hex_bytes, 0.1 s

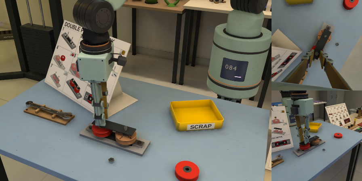R -113 548 747, 0 100 0, -13 0 -99, 28. Camera 635, 0 52 86, 100 0 0

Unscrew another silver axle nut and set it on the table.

7FB8057FF8007FFA01D79
